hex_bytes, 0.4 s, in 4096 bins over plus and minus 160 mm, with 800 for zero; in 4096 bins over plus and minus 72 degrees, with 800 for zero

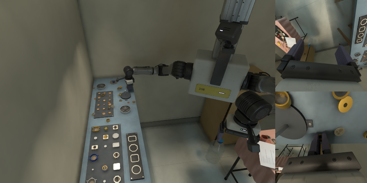R -87 886 1242, 0 100 0, -30 0 96, 9. L 359 528 394, 0 100 0, -93 0 36, 94. Camera 914, -1 60 80, 100 1 0

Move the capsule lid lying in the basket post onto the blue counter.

800802875800800800BE9800800800800800800000
